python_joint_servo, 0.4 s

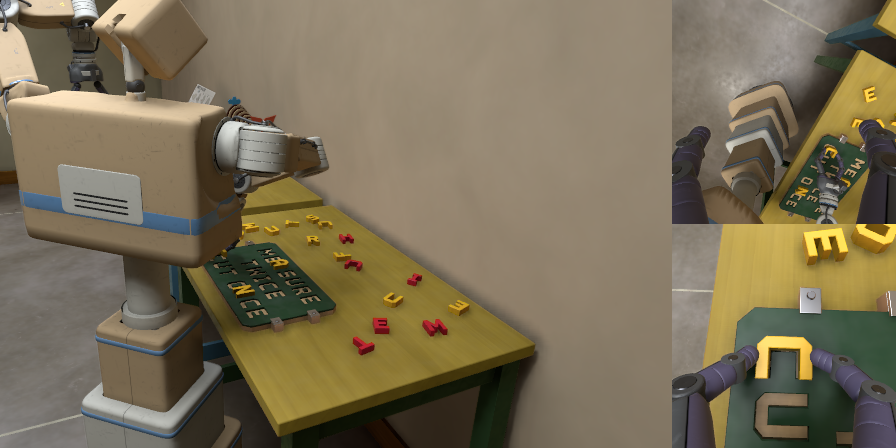R joints 78 5 -114 96 -37 -37 -147, 385 31 27, 39 40 -83, 70 -71 -1, 44, tips 0 -30 146, 0 30 146. L joints 165 37 -145 102 -84 51 -69, 321 385 402, 0 -1 -100, 95 -31 0, 126, tips 0 75 146, 0 -74 147. Torso joints 589. Base. Camera -952 -719 701, 90 26 -36, 29 -95 5
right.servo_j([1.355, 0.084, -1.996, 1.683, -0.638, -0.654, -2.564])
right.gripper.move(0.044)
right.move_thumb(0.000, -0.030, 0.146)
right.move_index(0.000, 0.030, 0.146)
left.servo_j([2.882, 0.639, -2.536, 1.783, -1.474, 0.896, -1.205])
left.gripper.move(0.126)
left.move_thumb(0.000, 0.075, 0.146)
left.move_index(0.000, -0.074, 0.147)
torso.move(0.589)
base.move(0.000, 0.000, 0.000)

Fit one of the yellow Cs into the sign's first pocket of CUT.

right.servo_j([1.352, 0.077, -2.000, 1.678, -0.642, -0.661, -2.563])
right.gripper.move(0.029)
right.move_thumb(0.000, -0.016, 0.143)
right.move_index(0.000, 0.010, 0.141)
